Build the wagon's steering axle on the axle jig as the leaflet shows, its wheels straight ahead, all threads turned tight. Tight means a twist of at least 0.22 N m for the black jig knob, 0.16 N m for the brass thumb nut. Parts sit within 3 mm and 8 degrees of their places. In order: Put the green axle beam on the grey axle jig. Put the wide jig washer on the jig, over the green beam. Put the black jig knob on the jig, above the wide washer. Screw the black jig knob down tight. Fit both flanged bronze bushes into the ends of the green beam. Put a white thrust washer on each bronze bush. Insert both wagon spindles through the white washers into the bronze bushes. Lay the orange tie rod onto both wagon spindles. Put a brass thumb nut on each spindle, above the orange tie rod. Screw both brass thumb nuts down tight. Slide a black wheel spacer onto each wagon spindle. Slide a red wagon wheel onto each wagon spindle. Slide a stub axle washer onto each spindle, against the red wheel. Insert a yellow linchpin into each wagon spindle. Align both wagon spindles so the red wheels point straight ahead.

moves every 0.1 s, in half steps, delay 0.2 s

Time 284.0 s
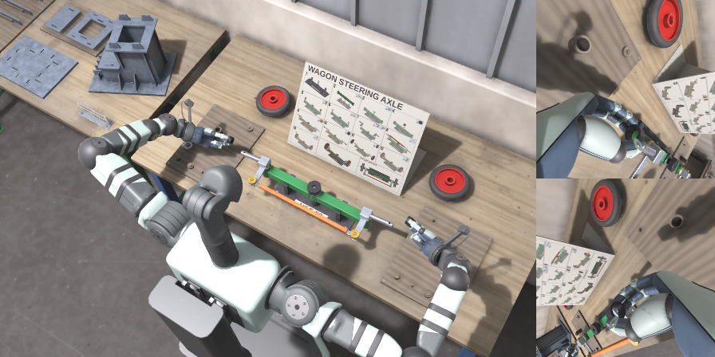C559 R551889434433492574519594528017t513523604i520553605m506553605r492536547e541870332 L420906525594491466481406472017t513478605i520449606m505447605r491464547e337847479

hold
Rt501511497i499496500
hold
hold
R500526497 L498504496
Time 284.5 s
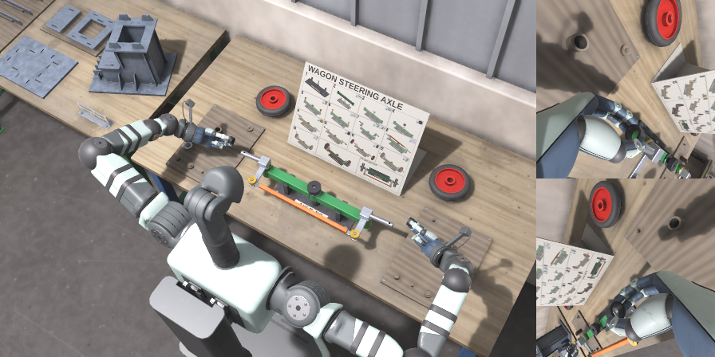C559 R552889434434491574519594528017t513524604i520554605m506553605r492536547e541870332 L421906524594491466481406472017t513478605i520449606m505447605r491464547e338847479

R501554498 L498510496e506502508
R502578501 L498516496500498500500e508500509
R502588501 L497520497e508500509
R500580500 L497518497e506502508
R498560499 L497514497e506504508
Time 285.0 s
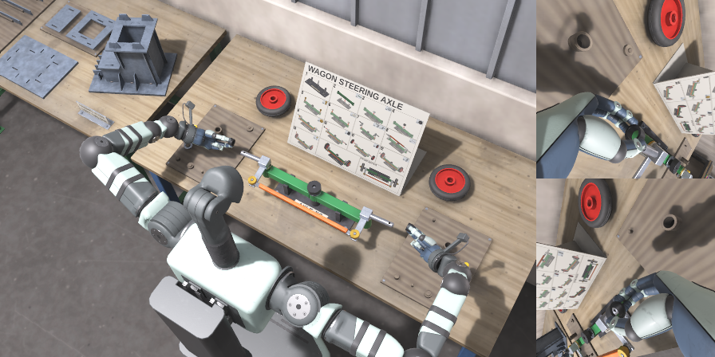C559 R552901434433491574519594528017t513524604i520554606m506553605r492536547e541870332 L421908524594491467481406471017t513478605i520449606m505447605r491464547e338847480

R498534499 Lt501489497e505500504
L497502497
hold
hold
R486494511500494497500 L510500485500496500500e504486498
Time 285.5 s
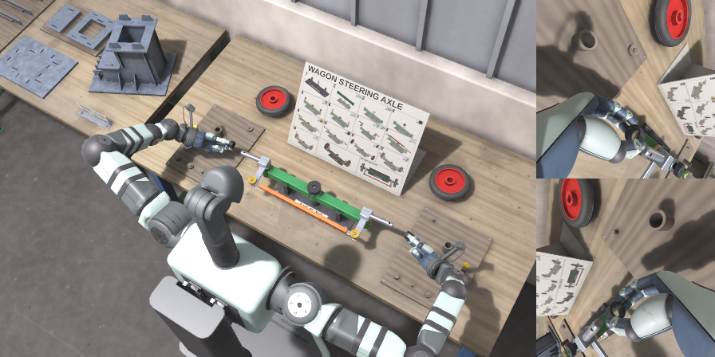C559 R553912434433491574519594529017t513524604i520554606m506553605r492536547e542871333 L421911524594491467481406471017t513477605i520449606m505447605r491464547e340847481

R471490523498492496500 L521500468502492501500e510472498
R463488529498490496500 L529498461502490501500e516466500
R464490528498492496500 L529498464e521472506
R460492524500500497500 L534500474500502500500e529482518
R456496516500508500500i499495498 L541500482500510500500e535490526
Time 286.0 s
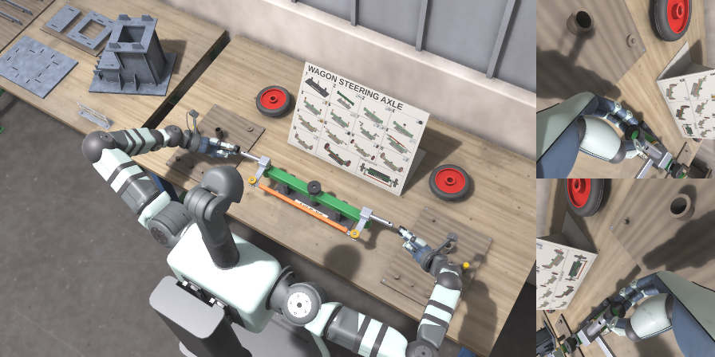C559 R547911439429493570520594529017t513524604i520554606m506553605r492536547e543869335 L426911518596492472483406470017t512477604i520449606m505447605r491464547e341843481

R455498515500510500500 L542500483500510500500e532496524
R455496517500508500500 L539500477500506500500
R455496520 L536498475
R457496524 L536498475
R460496524 L533500475
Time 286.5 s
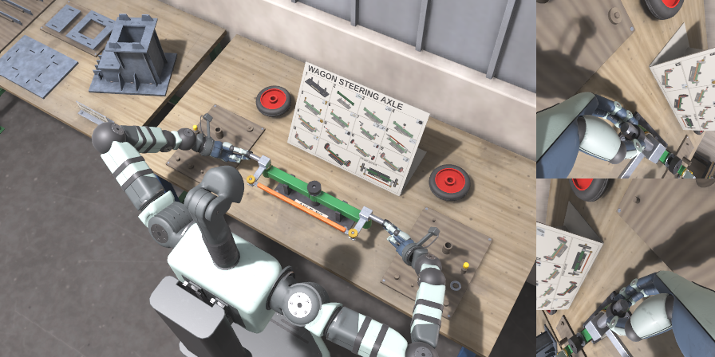C559 R536910444433495574522594527017t513524604i520555606m506554606r492536547e543870335 L436911513594492467482406471017t512478604i520449606m505447605r491464547e349840486

R465496521 L529500477
R478496511 L516500487
hold
R496496499 L498498496
Rt500508498i499493498m499492497
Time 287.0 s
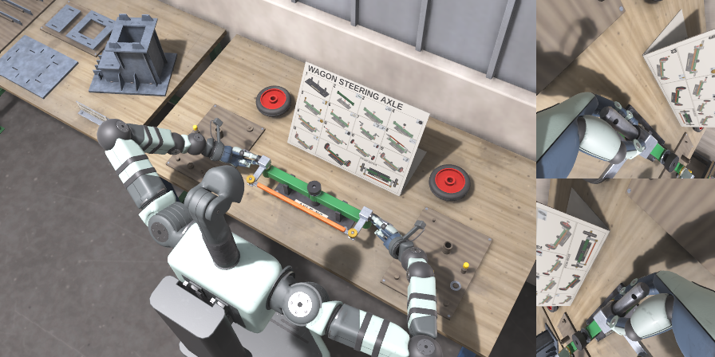C559 R529910449433495574522594527017t514525604i520555606m506554606r492536547e545868338 L443911508594493467482406471017t512478605i520450605m505447605r491464547e352840488

hold
Rt500506499i499495499m499494498 Lt502491498i499506498
Rt500502500i500498500m500498500 Lt501497500i500502500m500501500
Rt501500500i500501500m501500500 Lt500501500i500499500m500499500
Rt500499500m501501500
Ri500501500 Lt500501500i500499500m500498500
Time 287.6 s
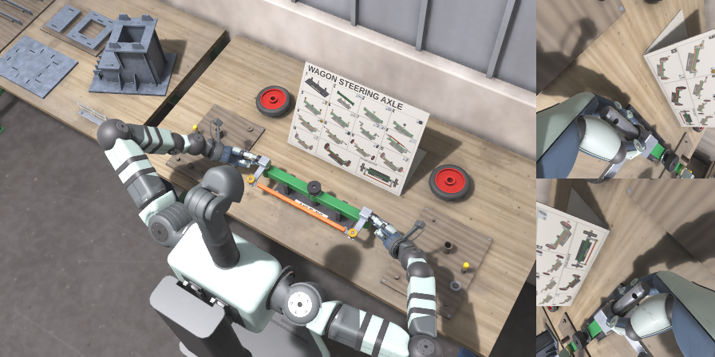C559 R529910449433495574522594527018t513525604i521556606m505555606r492536547e545868338 L443911508594493467482406471018t513479605i521449606m505447605r491464547e352840488

Rt500498500m500501500 Lt500501500i500499500
Rt500496500i499502500m500502500 Lt500503500i500497500m500496501
Rt500493500i499506499m500507499r500499502 Lt500506500i500492500m500491501r500501502
R498500499t499493500i499508499m500509499r500499504 Lt500507500i499489500m500487501r500501504
Ri499505499m500508499r500499504 Lt500504500m501486501r500501504
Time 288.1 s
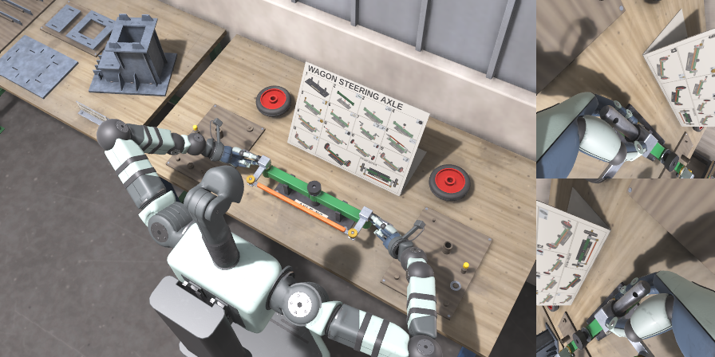C559 R528910449433494574522594527024t514522604i521559606m506558606r492536547e545868338 L443911508594493467482406471022t512481605i521446606m505446605r491464547e352840488

Rt499497500i500502500m500503500r500499505 Lt500501500m501489500r500501505
Ri500499500m500499500r500499505 Lt500499500r500501504
Rt500499500 Lr500501504
Lm500499501
Lm500500501
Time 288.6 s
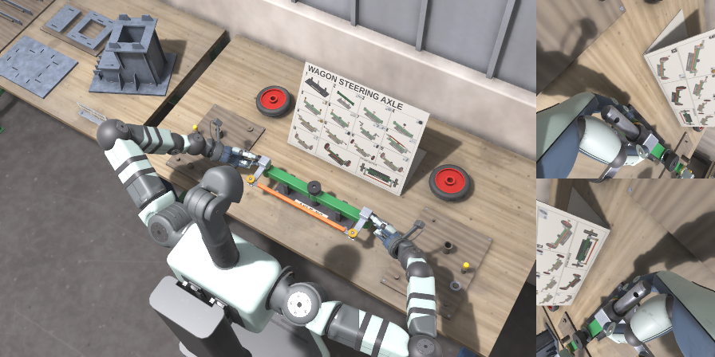C559 R528910449433494574522594527036t513516604i520564605m506565605r492534554e545868338 L443911508594493467482406471039t512486605i520436606m505432605r492466553e352840488

Lm500501501
Lm500502501
hold
Lm500503501
Lm500503500
R501498496 Lm500503500
hold
Lm500502500
hold
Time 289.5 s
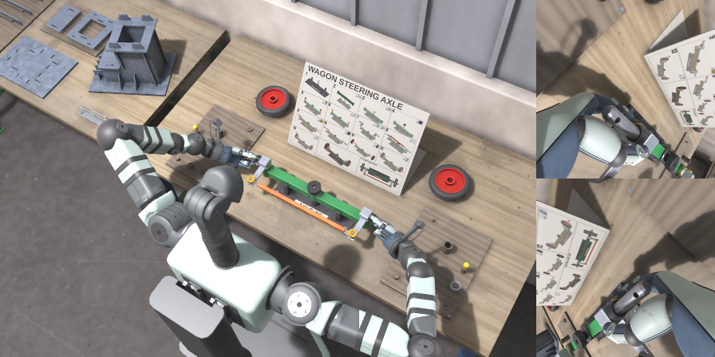C559 R528910449433494574522594527036t513515604i520564605m506564605r492534555e545868338 L442911508594493467482406471037t512485605i520436606m505435606r492466555e352840488

hold
R529500477t500497500i500503500m500503500 L471498520t500502500i500498500m500498500
R562500455 L438498542
R584500442501500498500i500502500 L415500557500502500500m500497500
R585500443501498496500 L414500562504504501500
R575500471500490484500 L445500561515510504500
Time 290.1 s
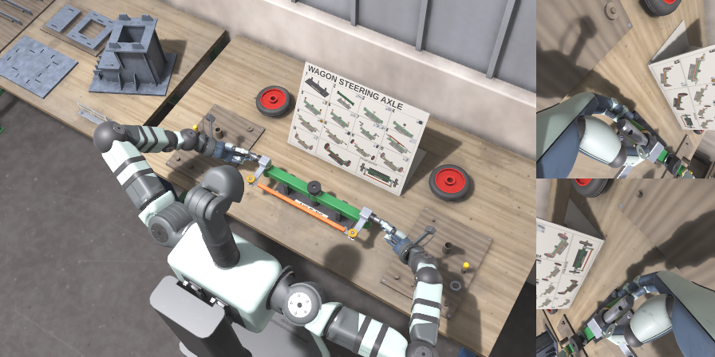C559 R537910443433494574522594527040t513513604i520566605m506566605r492534555e543870335 L435911514594493466482406471039t512487605i520434606m505435606r492466555e349840487

R560500502499482473500 L482500557525518510500
R547502525498478468500 L508502550528524513500
R537504530498476468500 L517502545530524514500
R530502532498476468500 L520500539531522512500
R526500531499478466500 L521498535532522511500
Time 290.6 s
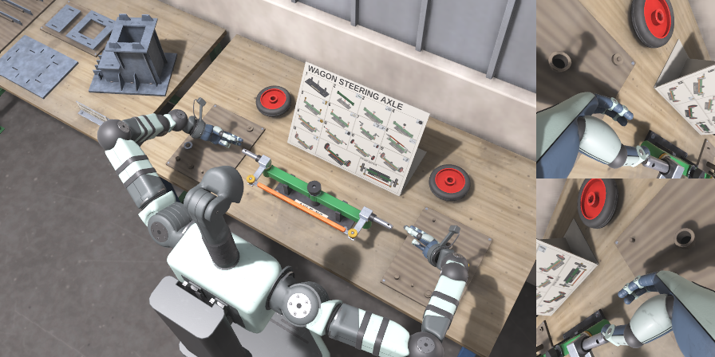C559 R554911441424508565536588530041t513513604i520566605m506567605r492534555e545867340 L426912529588506454484411457040t512487605i520434606m505434606r492466555e352841489

R526498531499478466500 L521498535531524512500
R528500533499478466500 L522498536531524512500
R526502534499478466500 L523500535530522511500
R526500534499478466500 L523500535530522511500
R525500533498478468500 L523500535531522512500
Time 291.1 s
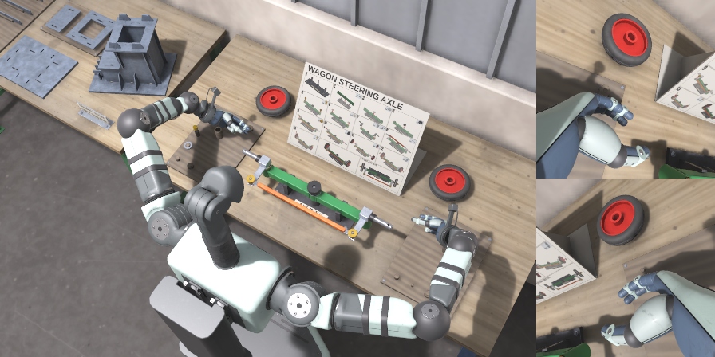C559 R561912449419532548553575540041t513513604i520566605m506567605r492534555e550858356 L431913539575531442482424437040t512487605i520434606m505434606r492466555e366838495

R525500533498478468500 L522500533531522512500
R525500533499478466500 L522498533531522512500
R523500535499478466500 L523498535531522512500
R522500533499478466500 L523500535531522512500
R522500533498478468500 L522500533531524512500
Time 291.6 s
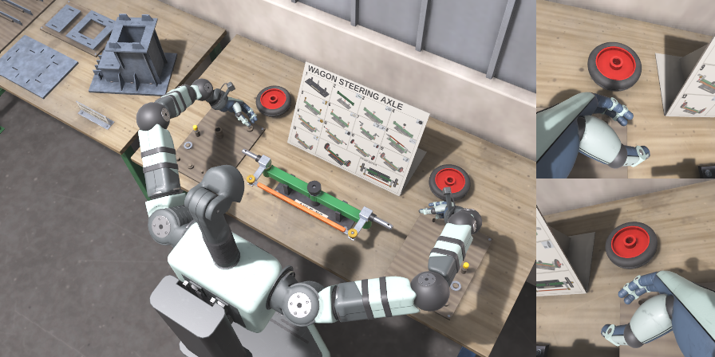C559 R569914458424557531564557551041t513513604i520566605m506567605r492534555e551852371 L437914549558555440476442422040t512487605i520434606m505434606r492466555e379837498

R523500532500478469500 L522500533530524511500
R523502532501476467500 L522500533530522511500
R523502532499476466500 L523502532531522512500
R522502533499478466500 L522500530532522511500
R522500533499478466500 L523500532532522511500
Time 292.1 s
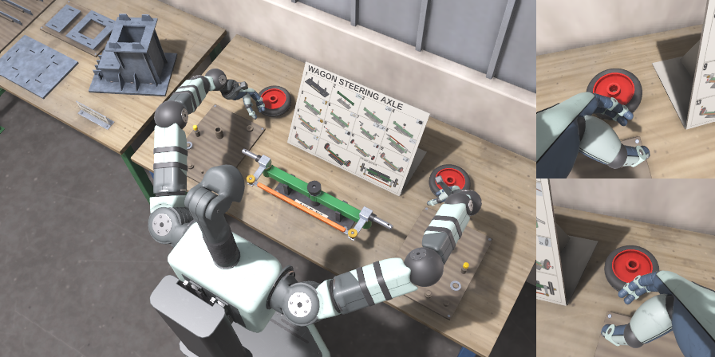C559 R575915467439578516566538565041t513513604i520566605m506567605r492534555e549848384 L442915558539577449465461415040t512487605i520434606m505434606r492466555e391839500

R520502532498478468500 L522500530531522512500
R522500533498478468500 L522500530531522512500
R523502532501478467500 L523502532531524512500
R522502530501478467500 L523502532531524512500
R522504530499478466500 L523504529530522511500
